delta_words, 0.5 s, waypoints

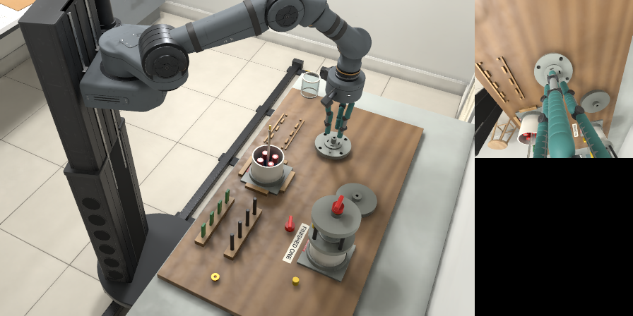R 291 974 1060, -1 100 0, 100 1 3, 28. Base. Camera 1070, 0 72 70, 100 0 0

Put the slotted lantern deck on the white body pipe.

R right 1 down 38 near 1 tipright 1 B500500500
